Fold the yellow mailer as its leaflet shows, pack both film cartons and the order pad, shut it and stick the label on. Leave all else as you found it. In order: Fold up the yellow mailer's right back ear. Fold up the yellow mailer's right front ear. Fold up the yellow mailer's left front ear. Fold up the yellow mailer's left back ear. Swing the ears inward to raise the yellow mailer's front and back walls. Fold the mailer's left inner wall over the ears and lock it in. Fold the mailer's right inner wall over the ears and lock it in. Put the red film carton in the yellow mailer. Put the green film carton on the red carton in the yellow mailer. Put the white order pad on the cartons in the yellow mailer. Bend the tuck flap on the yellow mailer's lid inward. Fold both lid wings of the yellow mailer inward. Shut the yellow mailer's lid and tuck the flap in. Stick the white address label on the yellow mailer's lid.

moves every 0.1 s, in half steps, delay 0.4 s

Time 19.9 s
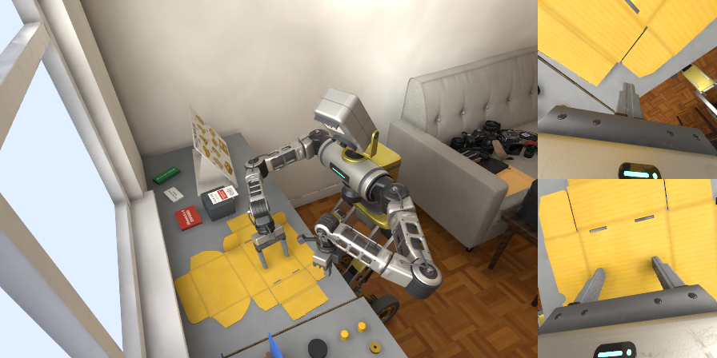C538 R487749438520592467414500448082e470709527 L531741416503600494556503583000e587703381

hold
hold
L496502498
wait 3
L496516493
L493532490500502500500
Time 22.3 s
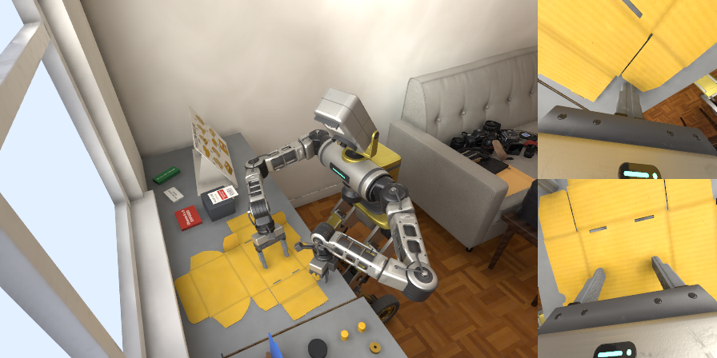C538 R487749438520592467414500448082e470709527 L528751416504600493558503581000e586707382

L482468531507512503500
L475474545513522506500
L467486558517528508500
L461498567518528509500
L459512568518528509500
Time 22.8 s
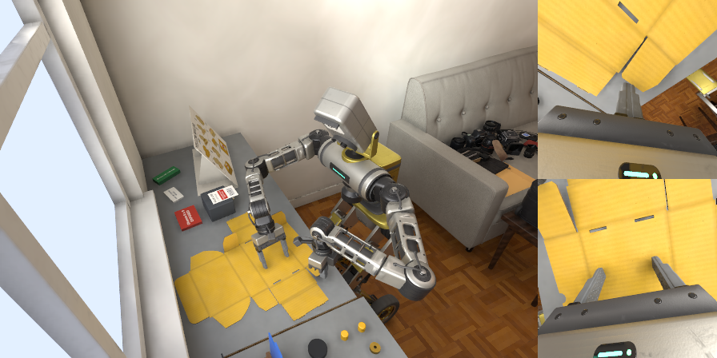C538 R487749438520593468414500448082e470709527 L527744417504600493558503581000e583705382

L467512555517528511500
L473516547515528512500
L476524540512526511500
L481528529508520509500e492514506
L488532518505512504500e497510502
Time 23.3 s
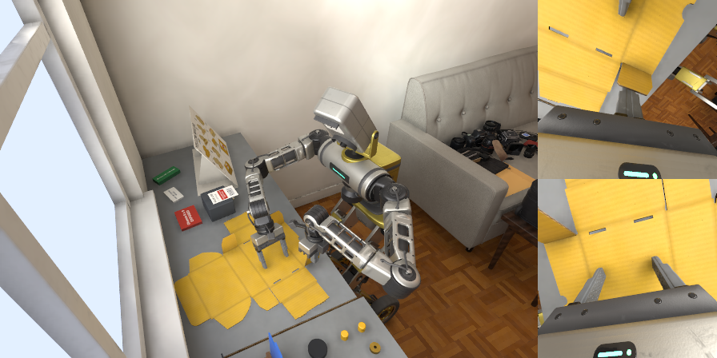C538 R487749438520593468415500447082e470709527 L520740431498600504575499566000e573706384

L492530513
L496526508
L500510500496500498500
L504492492491500494525
L508482490487500492500
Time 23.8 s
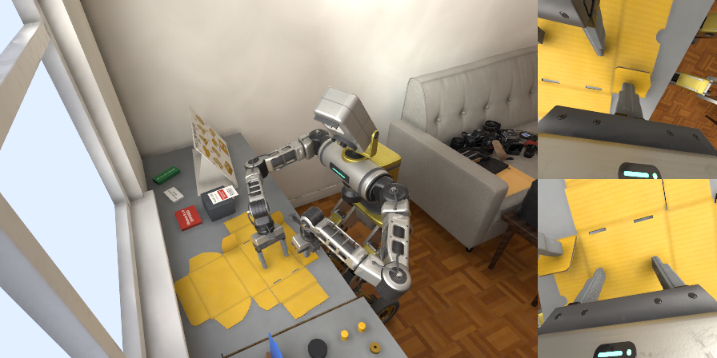C538 R487749438520593468415500447082e470709527 L514746441492599514587500549000e570710385

L508480490484500491540
L507480488486500493532
L507482488488500493540e485472503
L509488482494500494525e506466494
L514492474e526470488
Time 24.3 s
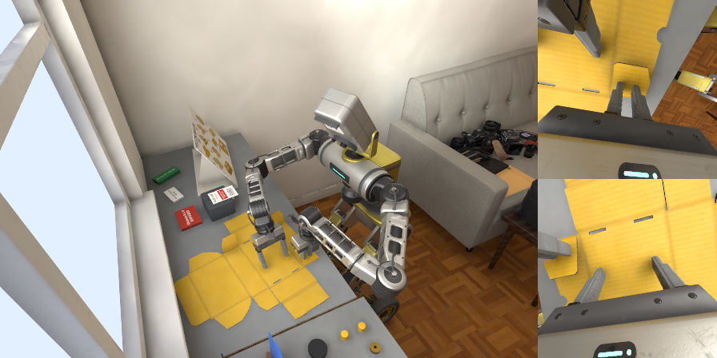C538 R487749438520593468415500447082e470709527 L515747441495599510587500549016e567710386

L516494470e536480486
L513494472
L508496483
L500500493
L490502492
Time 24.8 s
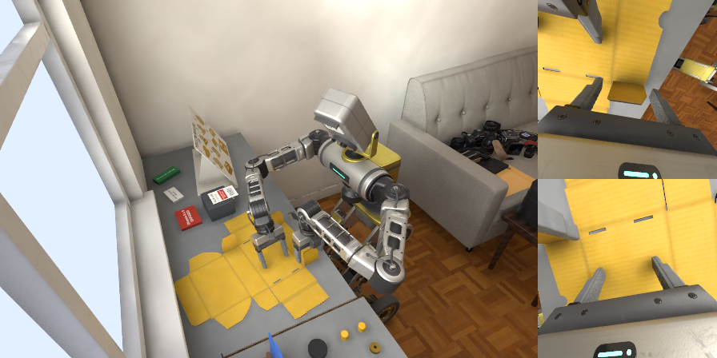C538 R487749438520593468415500447082e470709527 L517742437500600500587500549082e566703385

L479500487
L474494483
L469486482
L462482479
L458480477e487480502
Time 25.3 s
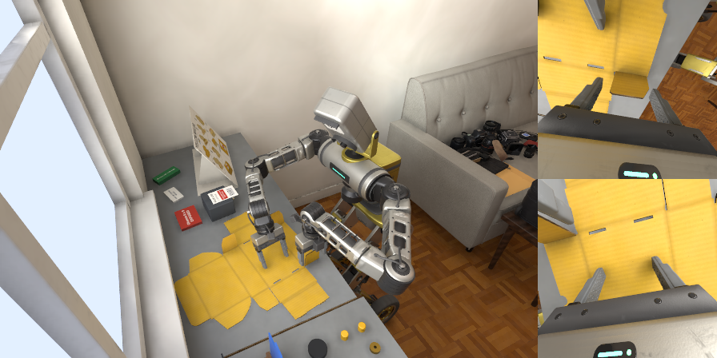C538 R487749438520593468415500447082e470709527 L519741433500600500587500549082e570701384

R506528498 L455482472e489470505
L452488472e484480506
L452498472e486490507
L452506472
L452514472496498505500
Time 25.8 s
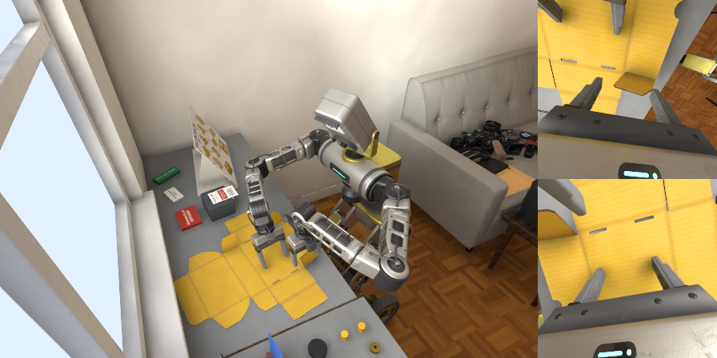C538 R486749438519592467414500448082e470709527 L513736429503600502588497548084e566698385

L455520472
L460526476
L468526481
L490504492
L506478498
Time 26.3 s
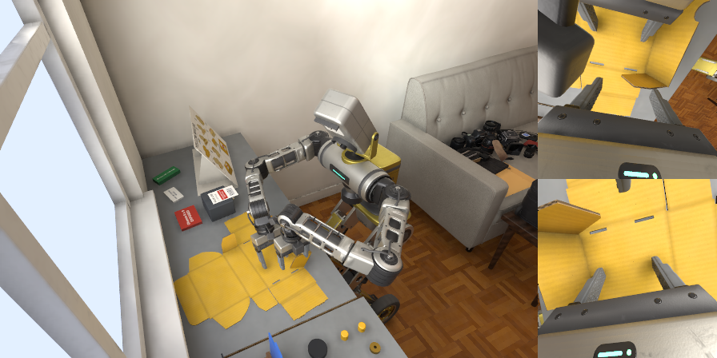C538 R486749438520592467414500448082e470710526 L502732423502600502587498548082e561695387

L501464476e514466496
L487468444498496501473e512464497
L472496418497484499500e506486498
L462524407494472499460e492506503
L457544406494460499473e483512507
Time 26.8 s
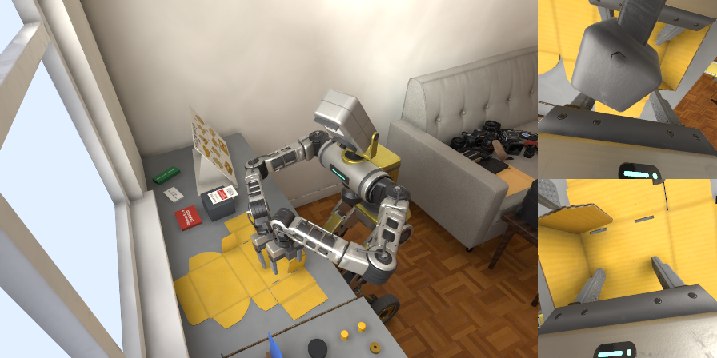C538 R486749438520592467414500448082e470710527 L497732420501600501587499549082e559695388

L459552410492452498470e478514510
L466546424492456498500e474510512
L473534446494468499500
L486518471496482501500
L495508489498494501500
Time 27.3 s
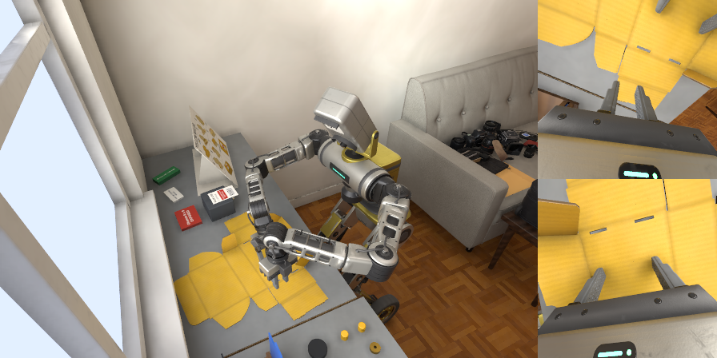C538 R486749438520592467414500448082e470709527 L490732400501600498576500565028e559691389

hold
hold
hold
hold
L500504500
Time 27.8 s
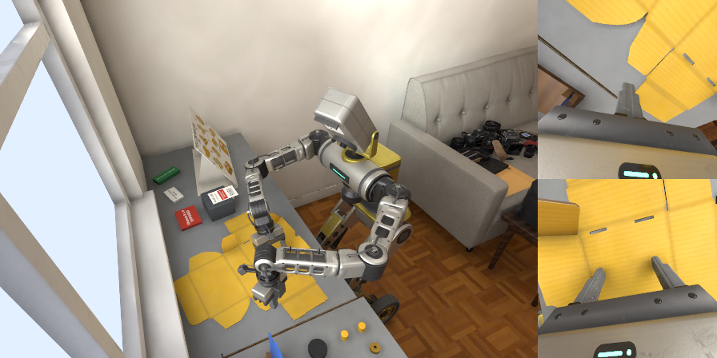C538 R486749438520592467414500448082e470709527 L485739388504600494558503581000e554693391

hold
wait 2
L498522501
L498540504500498500500
L499550503500496500500
L499546503
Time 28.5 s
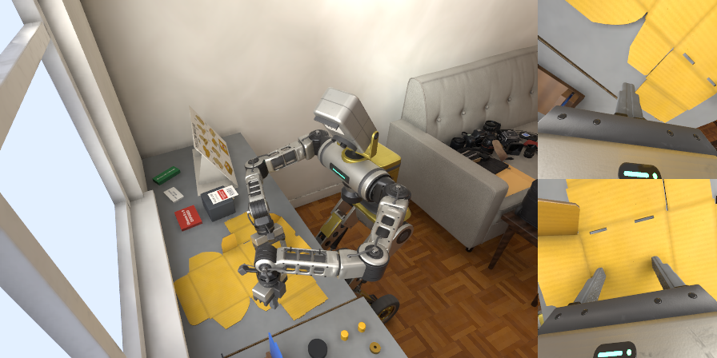C538 R486749438520592467414500448082e470709527 L485739388503600494558503581000e555693391

L499538503
L498528501
L497514502
L493508507
L491508511
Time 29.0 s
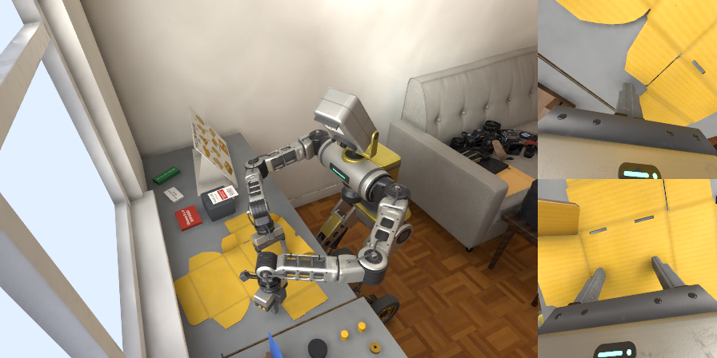C538 R486749438520592467414500448082e470709527 L485749389503600494557503582000e555698390

L490508514
L492508513
L494506509
L494500506
L496494505
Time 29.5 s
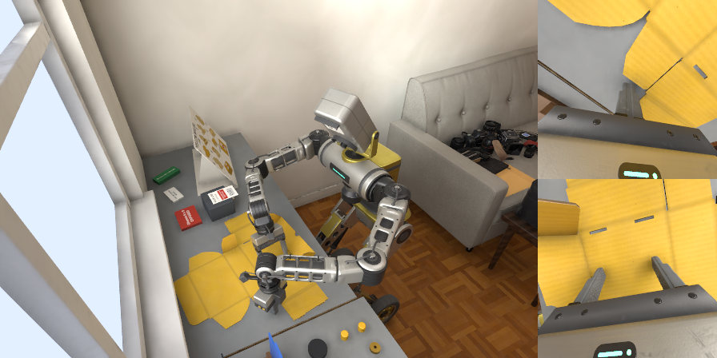C538 R486749438520592467414500448082e470709527 L484751390503600493557504582000e554699390

L496486505
L494480506
L493474512
L488468518503502501500
L481468532508512502500
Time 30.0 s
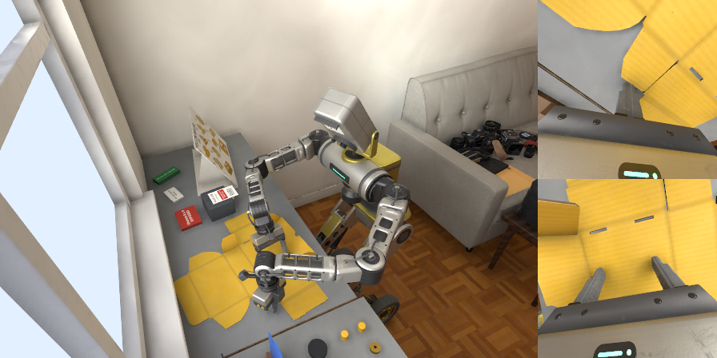C538 R486749438520592467414500448082e470709527 L484750391504600493557504582000e554699391

L472472548513522506500
L465484562516528509500e483492511
L460498570517530508500
L462514566516530506500
L466508554514528510500
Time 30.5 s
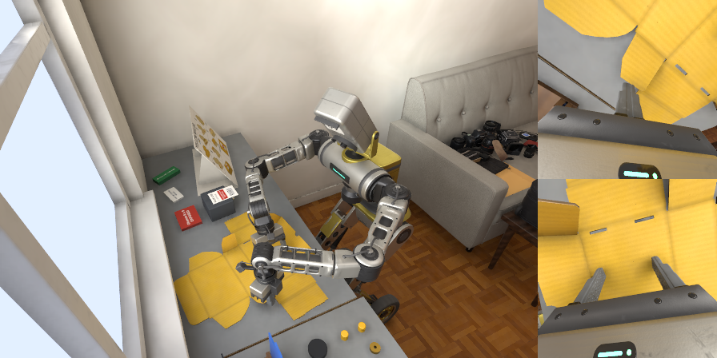C538 R487749438519593468414500448082e470709527 L482743393503600494559503581000e552696392

L471514546513528513500
L475524538512526511500
L482530527510520508500
L487534521505512504500
L492532513
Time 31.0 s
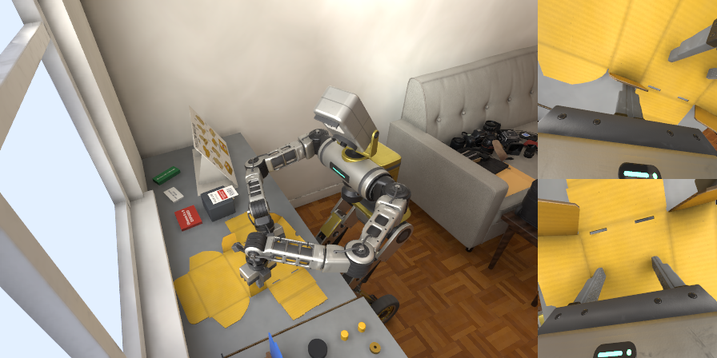C538 R487749438519592467414500449082e470709527 L473741410495599508579499561000e547696396

L494526509
L496510498496500498500
L499494491491500494525
L502484484487500492500
L502480484484500491540
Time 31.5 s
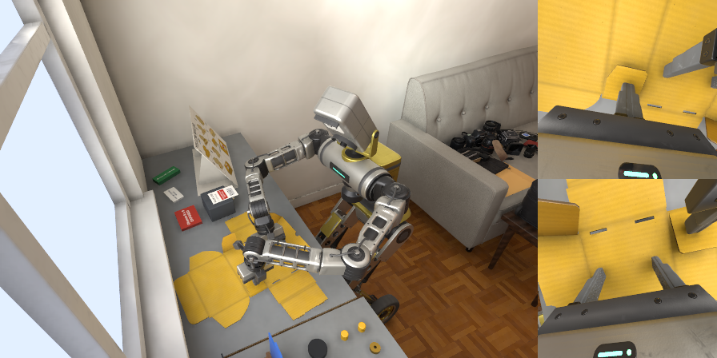C538 R487749438519593467414500449082e470709527 L469748416491599515586500550000e545701397

L502482484486500493532
L501482487488498493540
L506488479494498494525
L511492473e513486491
L516494470
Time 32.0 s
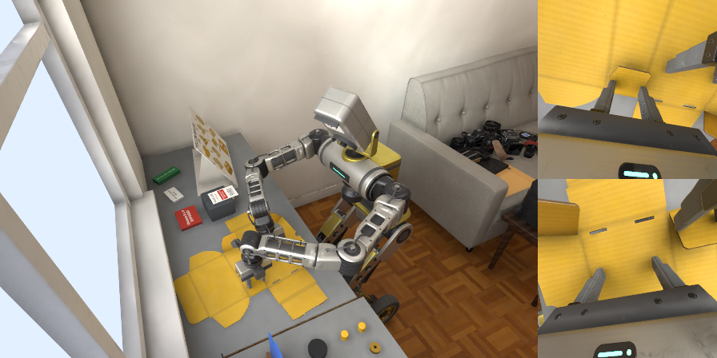C538 R487749438519593467414500449082e470709527 L469745414497600504586500550054e542698399

L516494473500500500500
L508496483
L503500493
L509502503
L519500511
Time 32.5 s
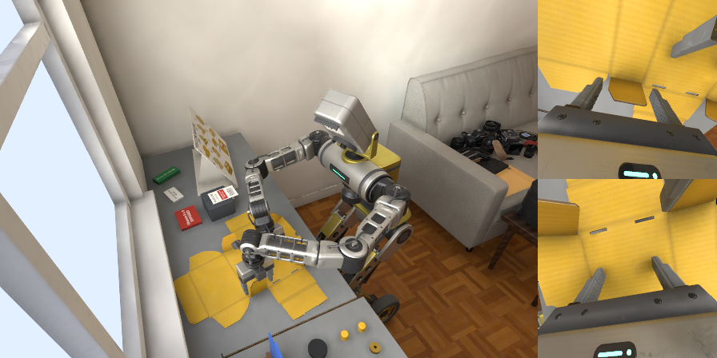C538 R487749438519593467414500449082e470709527 L472742408500600500586500551082e543695399

L526492514502500496500
L528484517504500495505
L534480518506500491500
L537478519507502486506
L540480524508502483500
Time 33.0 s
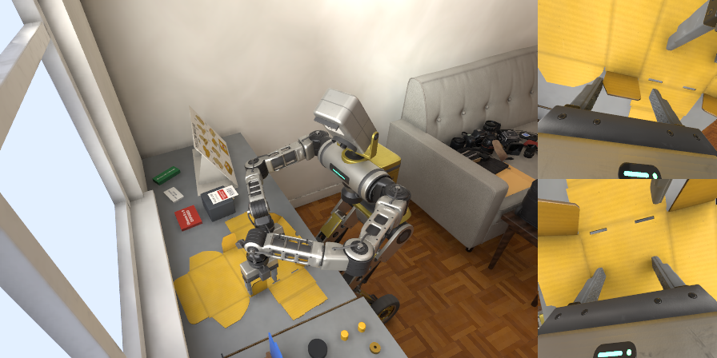C538 R487749438519593467414500449082e470709527 L476741408500600500586500551082e546695396

L540484524511502483505
L542488523511500483500e507484496
L543494524509500482506e511476495
L545500525509500482500e511476495
L545506525509502484500e514486493
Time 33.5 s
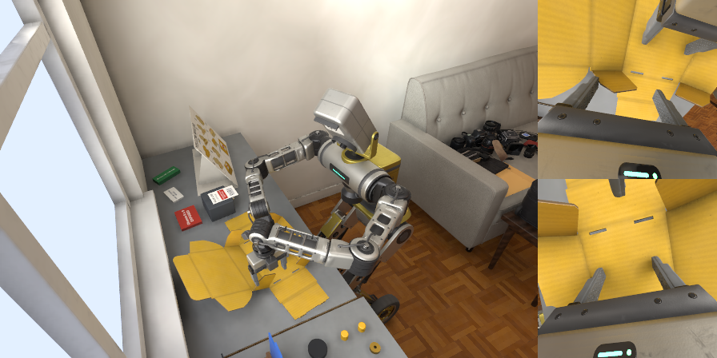C538 R487749438520592467415500448082e470709527 L484733413507600504586492551101e549692394

L544518523507500488500e521496488
L542526523e520510487
L537526519504500492503e517512489
L529524514
L517520508
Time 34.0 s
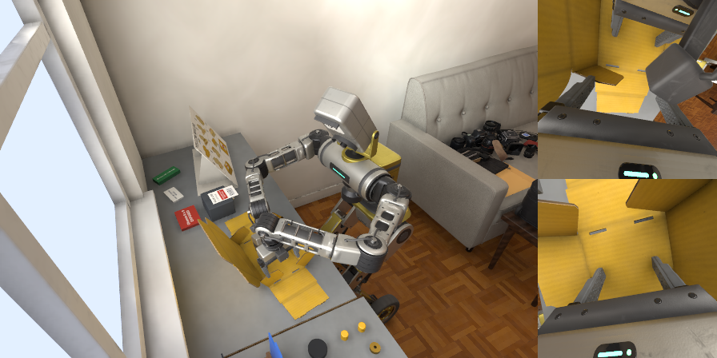C538 R487749438520592467415500448082e470709527 L494730419516598510585482550107e553687392

L507516503503500493500
hold
L502514499
hold
L502518499501500497500
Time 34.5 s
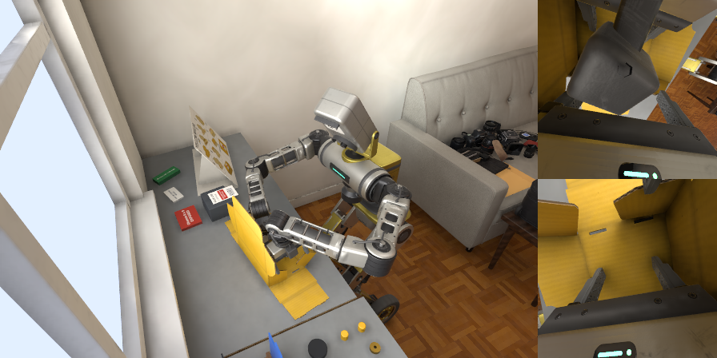C538 R487749438520592467415500448082e470709527 L501732423516598510584481550110e558687390

L501520497498500501500
L498522497498500504500
L494524494498500504495
L491526494
L490528492498500501495
L488530493
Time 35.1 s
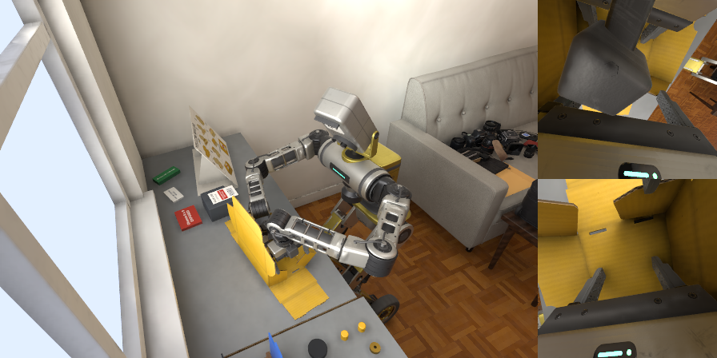C538 R487749438520592467415500448082e470709527 L501732423514599509585483550110e558687389

L488530493497500502495
L487532492
L488532493498500504494
L487534492498500504500
L490536492498500504494
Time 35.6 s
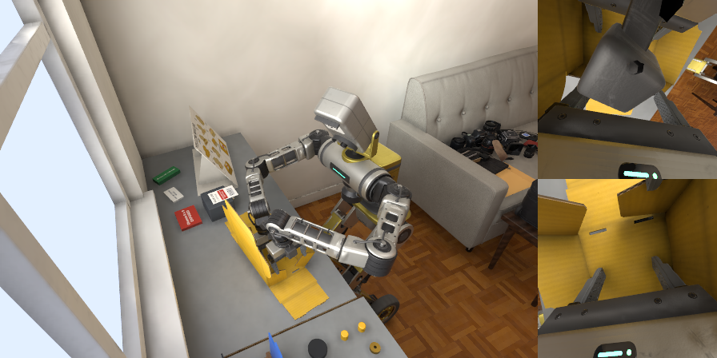C538 R487749438520592467415500448082e470709527 L500732422513599508585485550100e558687389

L490538492498500504500
L491538494498500504493
L491540494496500505500
L493538493494500506492
L493540493494500506500
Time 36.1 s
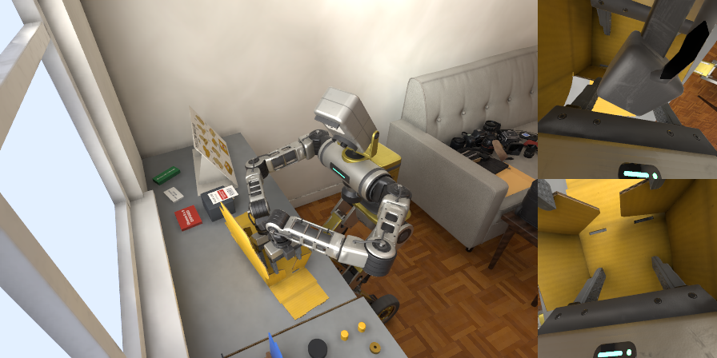C538 R487749438520592467415500448082e470709527 L497732421508600505586490550081e558687390

L494538494496500508479
L497538495496500508500
L497526495496500508500
L498526497497500502500
hold
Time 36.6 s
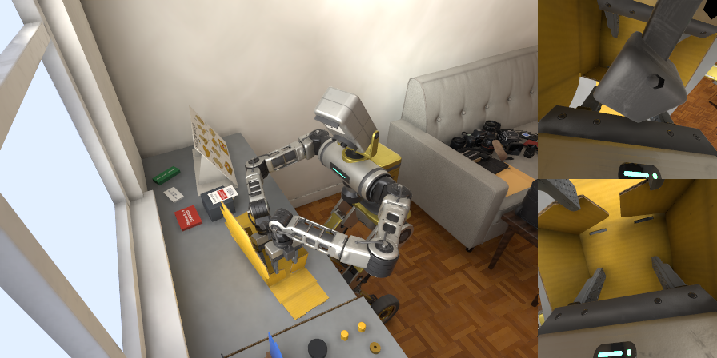C538 R487749438520592467415500448082e470709527 L495734420500600500586499551048e559688389

hold
R497510502
R491488511
R481452522504502502500
R473422532506500506500 L501526497501500497500
R467424548517500511500
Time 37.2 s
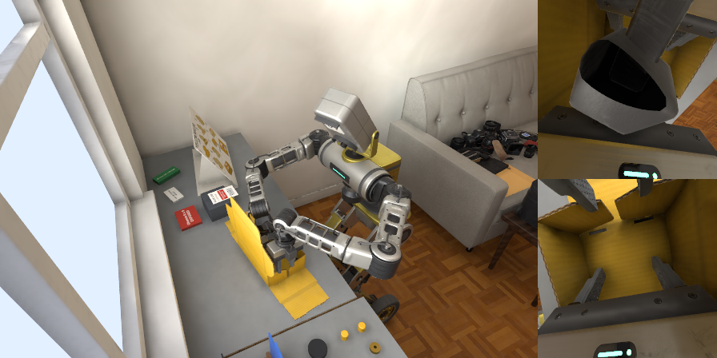C538 R487749438520592467415500448082e470709527 L495735420495600497586506551041e561688388

R460436563526502514497
R456448570534502518500e498434511
R450460577537500519500
R449478582530500516500
R452498580519500511497e489480545
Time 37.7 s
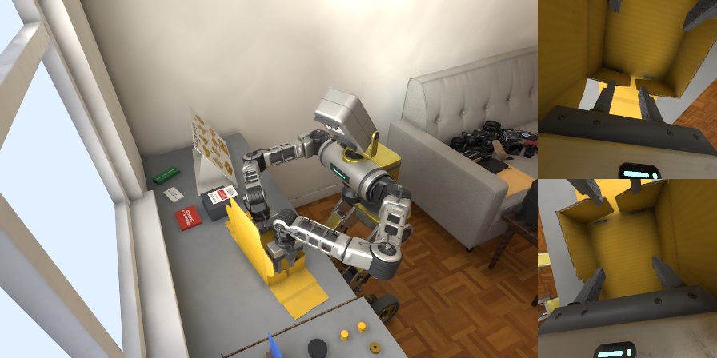C538 R482736445515595473414499448082e468701530 L495735420494600497586506551041e561688388

R463524560511500505500e489496545
R477542534e492514534
R490544514e495520518
R497534502
R499520498
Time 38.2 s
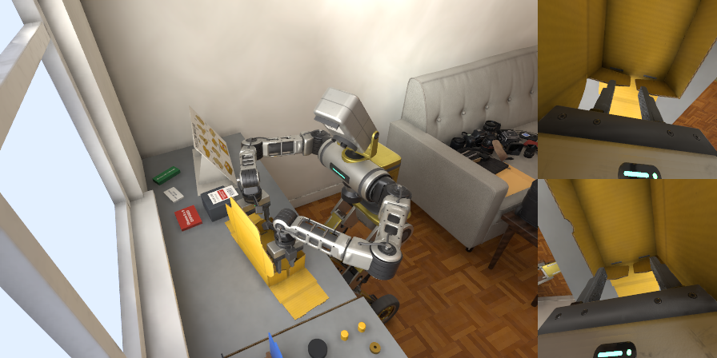C538 R470727466501600498414499449076e467689537 L495735420494600497586506551041e561688388

L502522499
R499518496 L503504501
R501518494 L504482499502496496500
R503518493 L508462494502474496500
R506520491500500500497 L512452485502448496487e510472501
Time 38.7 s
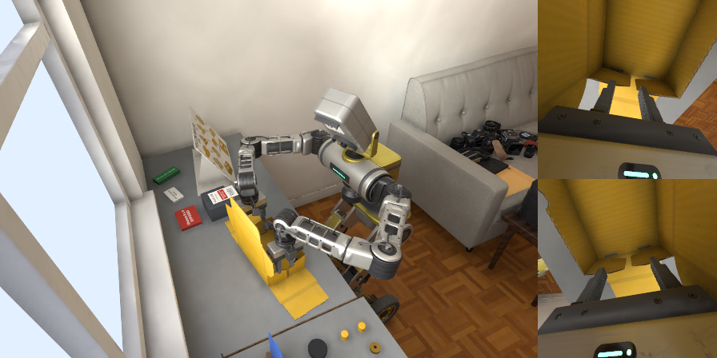C538 R467734471500600500414500449076e465692542 L495735420494600497586507551040e561688388

R506522491 L516468477505428497500e515480497
R506522491500500500500 L519486471505420497481e522492493
R506522491 L522496464503418498500e529494490
R507524493 L524500457503416498493
R507526493 L529506450503416498500
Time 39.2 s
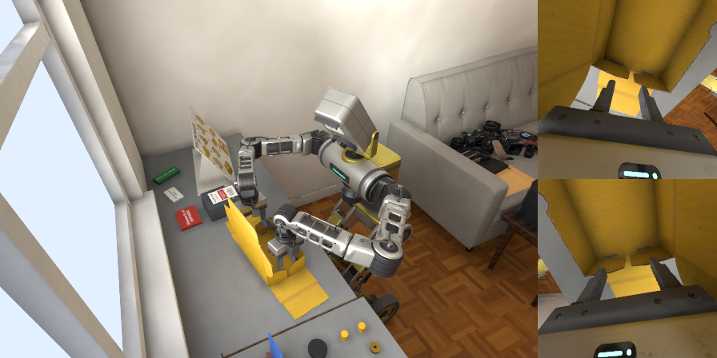C538 R467734470500600500414500449074e466692541 L497728418497600498575504566033e562685388

R507526493501500497496 L532512443502418499495
R507528493 L536518435499420498500
R506526491 L538526431499426498500
R506528491 L539544428496444498500
R506528494500500500494 L537558430492464496500e545518492
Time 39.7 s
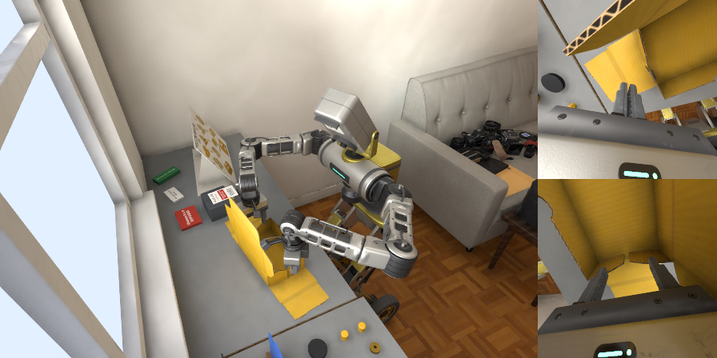C538 R468734468499600500414499449072e466692539 L503726408500600500508500600004e571684385

R506530494 L530556444492482496500e533514495
R504532495 L521544462493494497500e518510498
L509526482496500498500
R502532496 L500510493
R502532496499500498500
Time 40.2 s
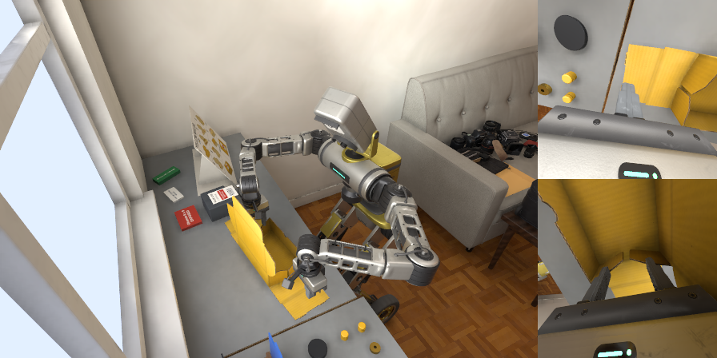C538 R469735467499600500414500449062e466692538 L514735390502600497451503587000e584689382

hold
L498504501
L499518503
R503530498499500498505 L501534504
L502540506499498498500
R504530499500500500509 L500540507
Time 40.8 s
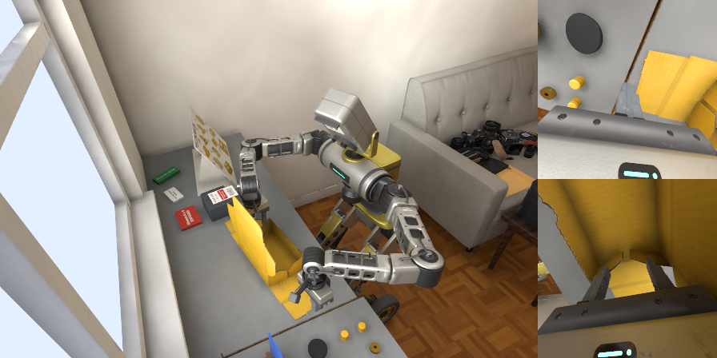C538 R469735467500600500414500449063e466692538 L517741385503600494449507586000e587690382

L498532504
R505532504502500499507 L498524501
L496512505
R505534504503500498500 L494508509
L490508514
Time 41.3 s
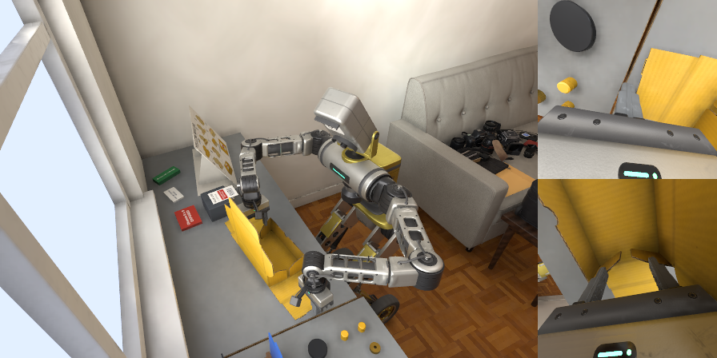C538 R469734466499600499414499449071e466692538 L518749387504600494448507585000e587692381

L489508517503500501500
L492506513
L494504509
L494500506
L496496505
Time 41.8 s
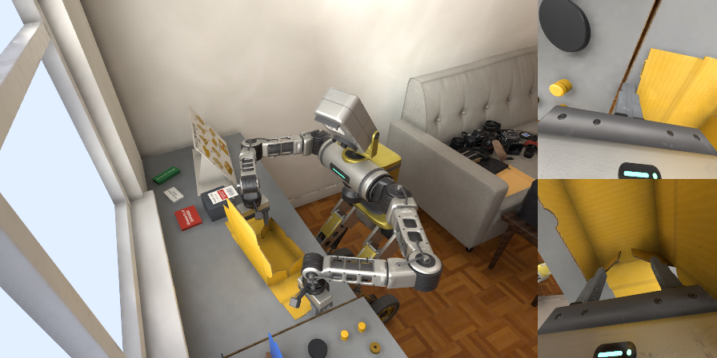C538 R469734466500600499414500449077e466692537 L517751388504600493448508585000e586693381

L496490505
L494484506
L494480509504502502500
L492476510508502504500
L490472514513500508500
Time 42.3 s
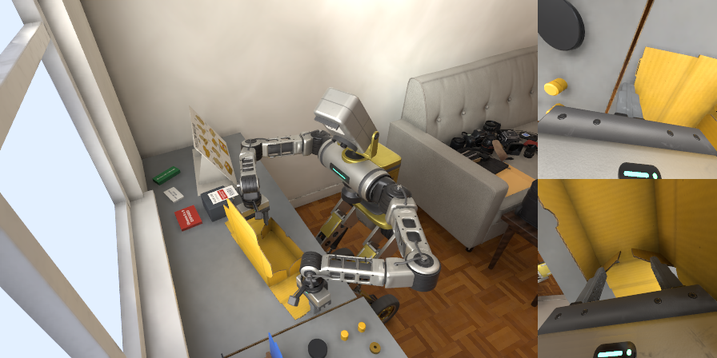C538 R469734466500600499414500449077e466692538 L516751389504600494448507585000e585693381

L486470519516500509500
L483468526519502511500
L481468529519502511500
L479474531518502509500
L483482526516500509500
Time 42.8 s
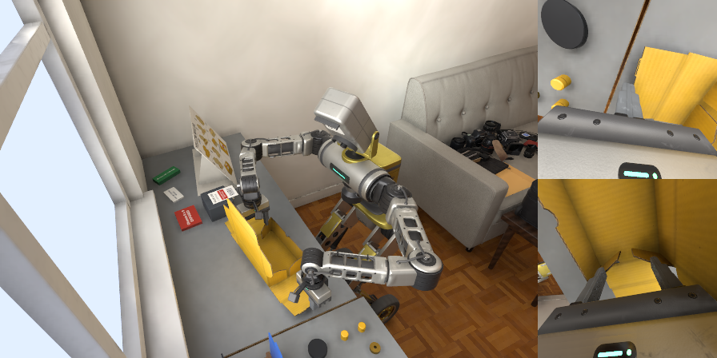C538 R469734466500600499414500449077e466692538 L516745390501600498448503585000e586692381

L494490509512500507500
L506498487
L514512471507500503500
L518528466507500503500
L518542469507500503500e529508500
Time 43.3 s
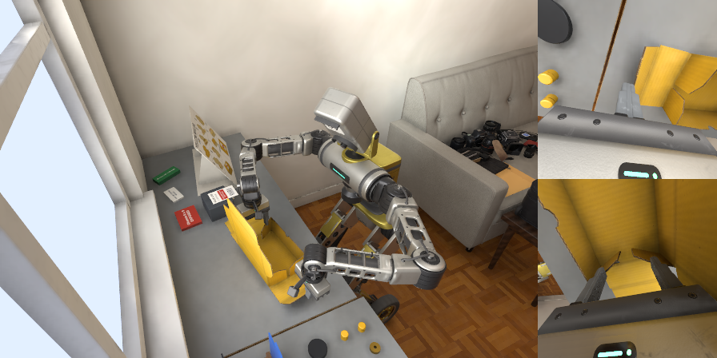C538 R469734466500600499414500449077e466692538 L513737395493599512449486585000e588691381

L512550478505500504500
L506548487505500504500
L499540496504500502500
L497520499
L498508501501500502500
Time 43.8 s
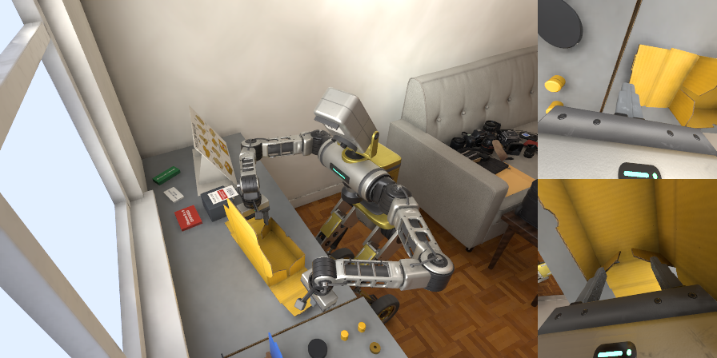C538 R469734466500600499414500449077e466692538 L516742389490598518449480584000e594693381

hold
hold
L499500498
hold
L493500504499500498500
